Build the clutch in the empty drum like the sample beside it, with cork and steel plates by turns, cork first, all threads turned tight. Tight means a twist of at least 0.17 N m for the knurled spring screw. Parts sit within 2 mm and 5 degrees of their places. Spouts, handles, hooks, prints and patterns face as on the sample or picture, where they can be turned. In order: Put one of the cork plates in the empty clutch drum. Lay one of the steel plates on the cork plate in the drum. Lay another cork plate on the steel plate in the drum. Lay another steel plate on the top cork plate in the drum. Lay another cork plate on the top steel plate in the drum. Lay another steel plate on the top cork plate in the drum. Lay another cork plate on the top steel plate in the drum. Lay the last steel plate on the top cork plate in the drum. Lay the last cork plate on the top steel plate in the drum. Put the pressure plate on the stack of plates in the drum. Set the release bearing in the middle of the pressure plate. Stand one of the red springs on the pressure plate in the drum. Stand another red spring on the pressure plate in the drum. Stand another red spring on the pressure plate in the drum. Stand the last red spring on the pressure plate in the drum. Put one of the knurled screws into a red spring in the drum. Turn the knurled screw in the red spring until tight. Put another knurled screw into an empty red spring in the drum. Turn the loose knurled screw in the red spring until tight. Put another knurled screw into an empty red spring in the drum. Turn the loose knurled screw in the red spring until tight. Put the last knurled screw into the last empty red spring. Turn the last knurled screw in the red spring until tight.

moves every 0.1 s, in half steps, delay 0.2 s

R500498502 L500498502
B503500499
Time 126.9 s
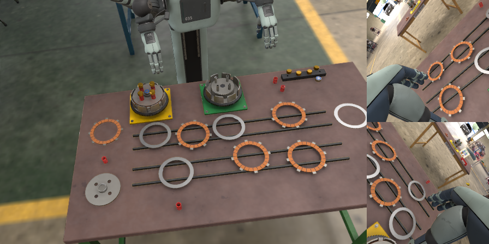C551 R462689477501600500522499403080t513490603i518589604m503590605r489590602e407644546 L560682491500600500479500598081t513510603i518411604m503411605r489410602e581635578

B509500497
B519500494
B528499491
L502504494 B537499489
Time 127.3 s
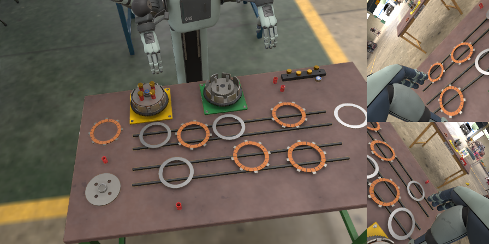C551 R461689474501600499521499402080t513490603i518589604m503590605r489590602e408644543 L560682488500600499479501598081t513510603i518411604m503411605r489410602e581635573

B543499487
B548499485
B551498484
B552498483
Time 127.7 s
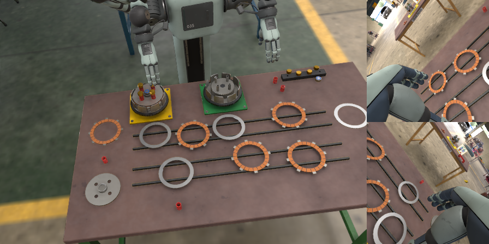C551 R460689459500600500518500402080t513490603i518589604m503590605r489590602e408644532 L559683469500600500483500598081t513510603i518411604m503411605r489410602e582635558

B552498484
B549499485
B545499486
B540499487
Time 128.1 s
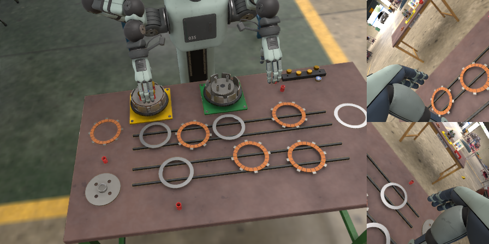C551 R456689438500600500513500401080t513490603i518589604m503590605r489590602e408644515 L555682444500600500488500599081t513510603i518411604m503411605r489410602e583635532

B533499489
B525499492
B516500495
B507500498
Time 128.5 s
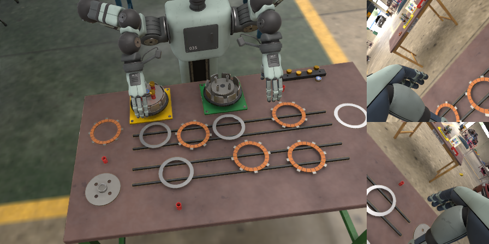C551 R453689424500600500510500400080t513490603i518589604m503590605r489590602e407644501 L552683425500600500491500600081t513510603i518411604m503411605r489410602e584635511

hold
hold
hold
hold
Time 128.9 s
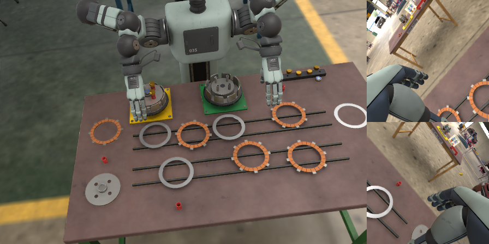C551 R452689422500600499509499400080t513490603i518589604m503590605r489590602e407644498 L551682423500600500492500600081t513510603i518411604m503411605r489410602e584635506

hold
hold
hold
hold
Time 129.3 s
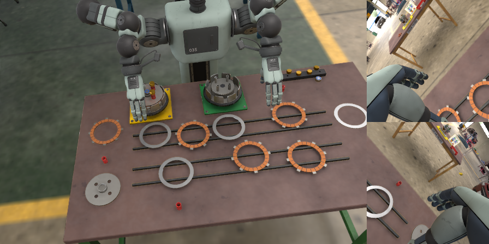C551 R452689421500600500509500400080t513490603i518589604m503590605r489590602e407644497 L551683422500600500492500600081t513510603i518411604m503411605r489410602e583635506

hold
Li501500500r500506501
Lm501500500r500528499
Li502500500r501552479
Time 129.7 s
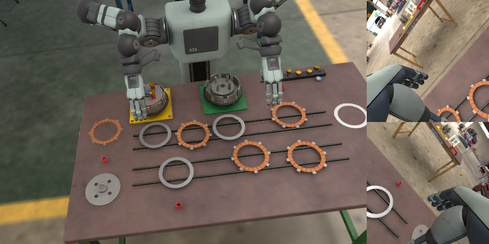C551 R452689422500600500509499400080t513490603i518589604m503590605r489590602e407644497 L551682423500600500492500600081t513510603i518411604m503411605r489410602e583635506

Lm502500500r502547457
Lr500525460
hold
Lr501500493
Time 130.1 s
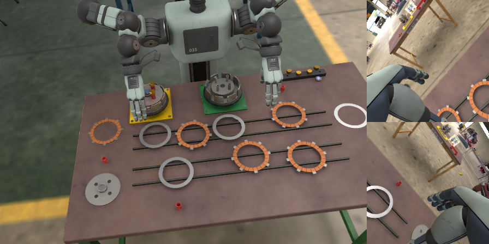C551 R452689421500600500509500400080t513490603i518589604m503590605r489590602e407644497 L551682422500600500492500600081t513510603i520411604m505411605r490466571e583635506

Lr501499496
Lr500499497
Rr500495501
Ri501500500m501500500r500472498 Lr500500499
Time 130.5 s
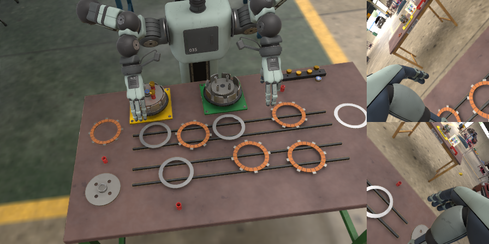C551 R452689421500600500509500400080t513490603i518589604m503590605r489590602e407644497 L551682422500600500492500600081t513511603i520411604m506411605r492466557e583635506

Ri502500500m502500500r501448478
Rr502454460
Rr500476459
Rr501494478
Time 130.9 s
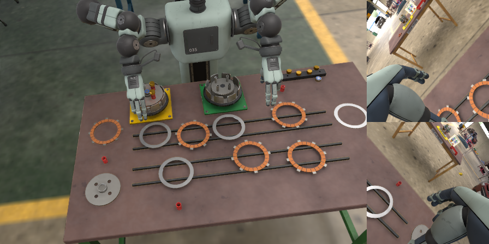C551 R452689421500600500509500400080t513490603i519589604m505590605r491546590e407644497 L551682422500600500492500600081t513511603i520411604m506411605r492466556e583635506

Rr501499493
Rr501500496
R492500506500494500500t500503501i500494501m500497500 L508504500500506500500t500497501i500506501m500503500
R475502513500482500500t500505501m500495500 L520510495498520498500t500495501m500505500
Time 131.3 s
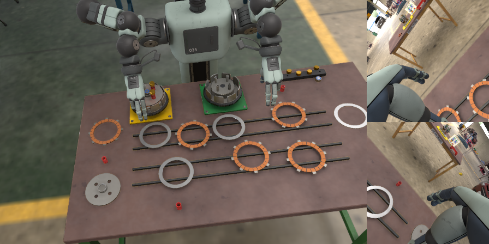C551 R452689421500600500509500400080t513489603i520589604m505590605r492533559e407644497 L551682422500600500492500600081t513511603i520411604m506411605r492466556e583635506

R459504518500470500500m500495500 L532516491498532498500m500505500
R451508522500464500500t500504500m500496500 L536522492498536498500t500496500m500504500
R451514522500464500500t500506501i500497500r500500499 L536524492498536498500t500494501i500503500r500500499
R451518522500464500500t500501500i501500500 L536528492498536498500t500499500i501500500r500500499
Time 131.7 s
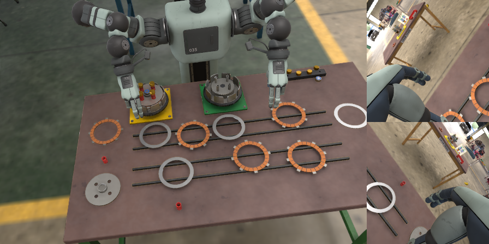C551 R446690424500600500525500403077t513494604i520583605m505585605r492533556e401647500 L556685421501600499509501600077t513506604i520417605m505416605r492466556e588638506

R449518522500464500500i500501500 L536530492498534498500i500499500r500500501
R449520522500464500500 L536530492498534498500r500500501
R449524522500464500500 L536532492498536498500
R449526522500464500500 L536534492498536498500
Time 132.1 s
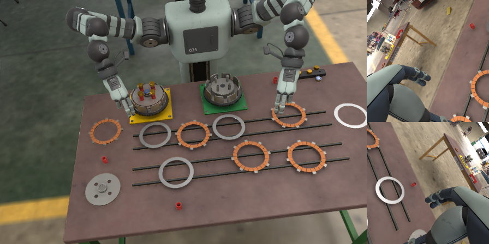C551 R435694428501600499550499413074t513496604i520583605m505583605r492534555e391656506 L564691418503600497535502594074t513504604i520417605m505417605r492466556e597643507

R451530522500464502500 L536534492498536498500
R449534522500464502500 L536536492498536498500
R449540522502464500500 L536540492498534498500
R451548522502464500500 L536542492498534498500
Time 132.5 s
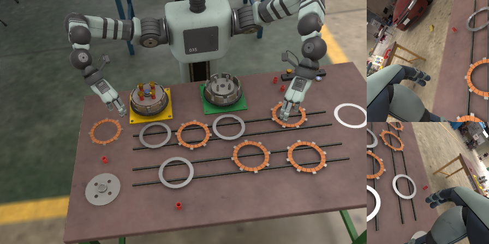C551 R423701432500600499572499430074t513496604i520583605m505583605r492534555e385664509 L572699416504600495559502581074t513504604i520417605m505417605r492466556e602649505

R455556520500466502500 L536544492498536498500
R461562518500470502500 L536546492498536498500
R471562515500478500500 L536550492496536498500
R484552509500488500500 L536554492496536498500
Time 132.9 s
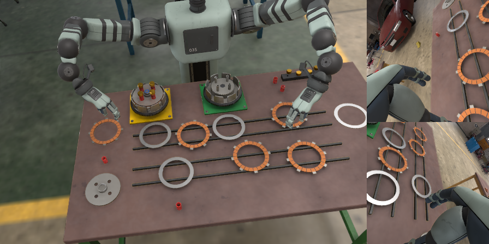C551 R413712436500600500587500451074t513496604i520583605m505583605r492534555e383669510 L580709413503600493578502562074t513504604i520417605m505417605r492466556e604654501

R494534506 L538560492498534498500
R500516504 L538568492498534496500
L536576492498534496500
L532584493498532498500
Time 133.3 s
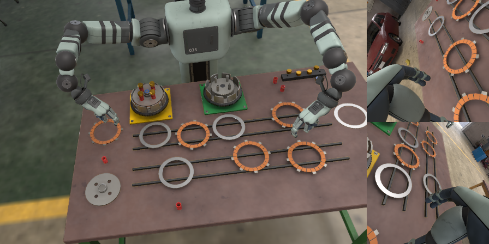C551 R409722438500600500591500458074t513496604i520583605m505583605r492534555e382673510 L588721411503599490592501539074t513504604i520417605m505417605r492466556e603661494

L528588495498526498500
L520582497498518498500
L512568499500512500500
L506552500500506500500
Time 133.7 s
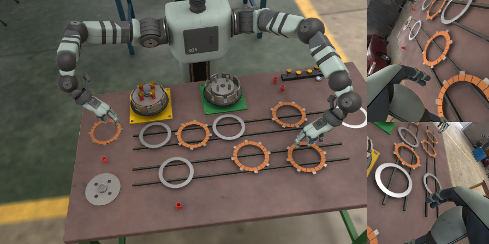C551 R409722437500600500591500458074t513496604i520583605m505583605r492534555e382673510 L594740409503599489598499518074t513504604i520417605m505417605r492466556e600674485

L502534502
L500514504
hold
hold
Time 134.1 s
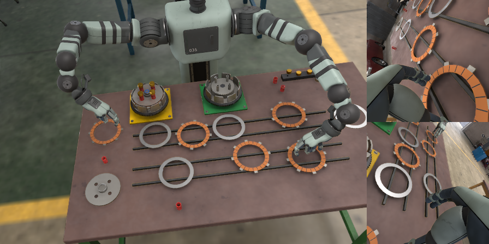C551 R409722438500600500591500458074t513496604i520583605m505583605r492534555e382673510 L595750408502599489599499514074t513504604i520417605m505417605r492466556e599683482

hold
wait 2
R502496504 L500498504
hold
L500498504
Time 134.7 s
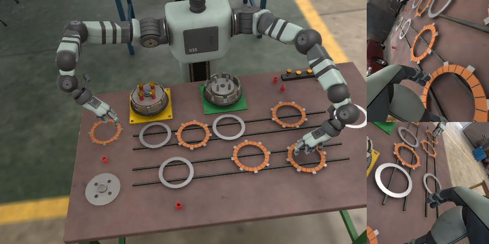C551 R409722438500600500591500458074t513496604i520583605m505583605r492534555e382673510 L595750408502599488599499514074t513504604i520417605m505417605r492466556e599683482

L500498504
hold
L500500504
L500514504
L500530502
L500536502
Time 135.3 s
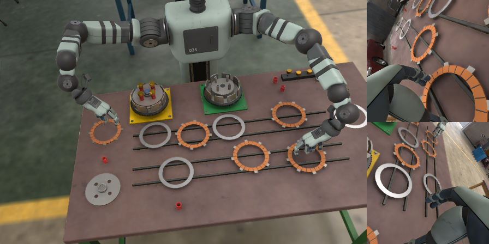C551 R410722438500600500591500458074t513496604i520583605m505583605r492534555e382673510 L595750408502599489599499514074t513504604i520417605m505417605r492466556e599682482

L500532502
L500518502
L500506504
hold
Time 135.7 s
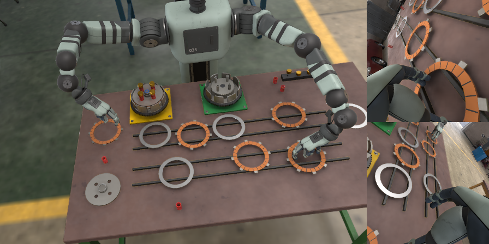C551 R410722438500600500591500458074t513496604i520583605m505583605r492534555e382673510 L595757408502599489599499514074t513504604i520417605m505417605r492466556e599687481

hold
Lt499504500i498501501m498494500
Lt498508498i499490497m498490498
Lt498508498m498490498
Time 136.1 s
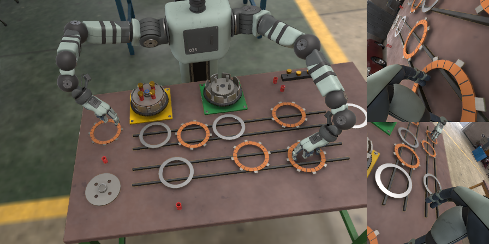C551 R410722438500600500591500458074t513496604i520583605m505583605r492534555e382673510 L595758408502599488599499514075t513504604i520417605m505417605r492466556e599687481

Lt499510497i500490497m499490498
Li500490496m498490497
Lt500514495i501490496m498490498
Lt500517493i501493497m498490497
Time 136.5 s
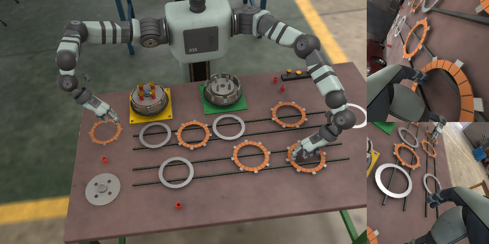C551 R410722438500600500591500458074t513496604i520583605m505583605r492534555e382673510 L595758408502599488599499514080t511504605i518412604m504411605r492466556e599687481

Lt500519493i502496498
Lt500520493m499490497
hold
hold
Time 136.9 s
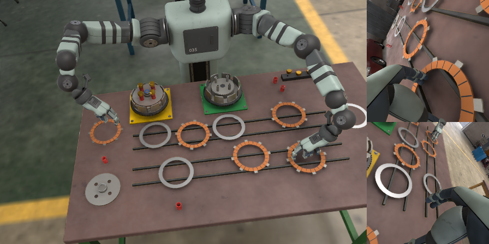C551 R410722438500600500591500458074t513496604i520583605m505583605r492534555e382673510 L595758408503599489599499514080t510505604i518413605m503412604r492466556e599687481

L500482504
L498464504
L493448512
L485436525
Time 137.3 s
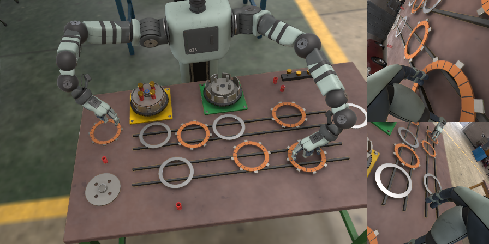C551 R410722438500600500591500458074t513496604i520583605m505583605r492534555e382673510 L595755409502599489599499514080t510505604i519413604m503412604r492466556e599685482

L472432543500502500500
L459436558e526430551
L451446568500502502500e531442559
L447454574e529452561
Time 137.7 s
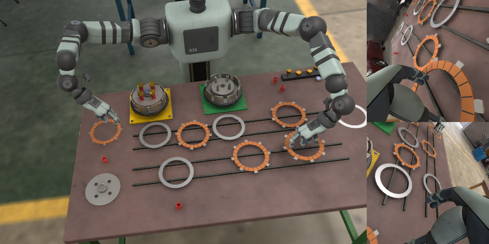C551 R410722438500600500591500458074t513496604i520583605m505583605r492534555e381673510 L590743415502599488599499513080t510505604i519413604m503412604r492466556e602673487

L445462578500504500500e525462559
L443468580e524470557
L441474580502504500500
L440478582
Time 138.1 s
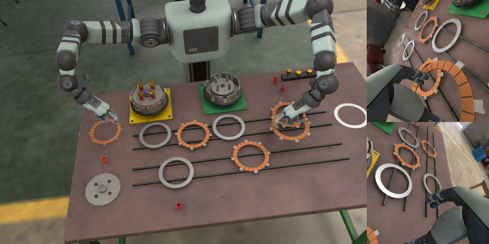C551 R410722438500600500591500458074t513496604i520583605m505583605r492534555e382673510 L579733431502599487599499511080t510505604i519413604m503412604r492466556e609662502

L440482582
L443486580500502502500
L447490572500504502500
L455494562
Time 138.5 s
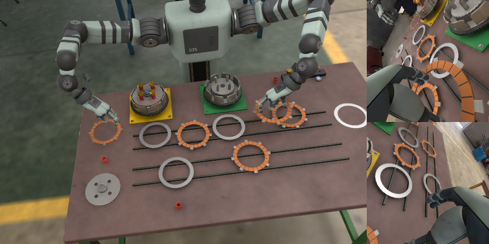C551 R409722438500600500591500458074t513496604i520583605m505583605r492534555e382673510 L566729448502599488599499510080t510505604i519413604m503412604r492466556e614658514

L466500549502502500500
L474504537
L487504521
hold
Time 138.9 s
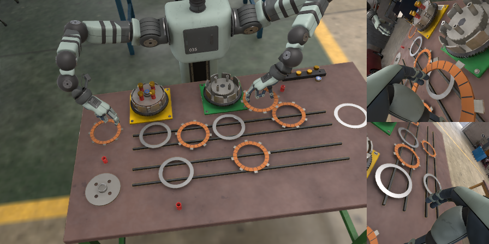C551 R410722438500600500591500458074t513496604i520583605m505583605r492534555e382673510 L557728460502599488600499508080t510505604i519413604m503412604r492466556e617658521

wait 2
L500498502
B499499500
B494495500
B484487500
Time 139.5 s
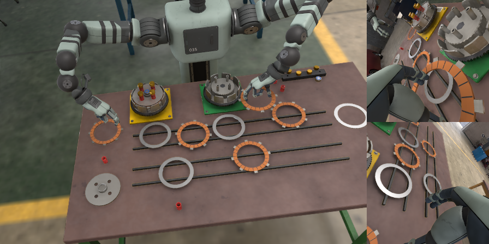C551 R410722438500600500591500458074t513496604i520583605m505583605r492534555e382673510 L556729461502599489600499508080t510505604i519413604m503412604r492466556e617658521

B472478500
B463470501
L492494510 B457466501
B454464500
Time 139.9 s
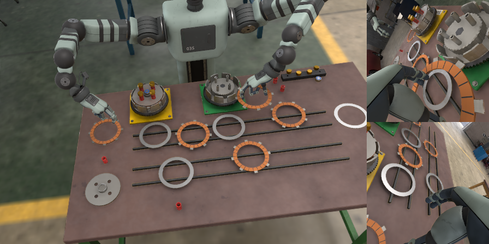C551 R403722445500600500591501458074t513496604i520583605m505583605r492534555e372673520 L549729469501599489600500508080t510505605i519413604m503412604r492466556e608658532

B455464500
B459467501
B466473501
B475480500
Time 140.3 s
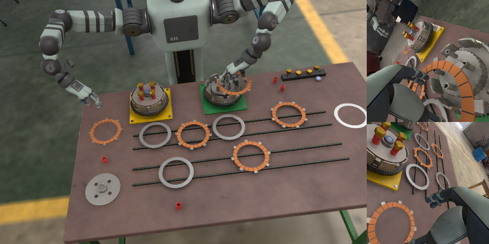C551 R387722462500600500591500458074t513496604i520583605m505583605r492534555e359673534 L533729486502599488600499508080t510505605i519413604m503412604r492466556e595658545

B487489500
hold
hold
hold
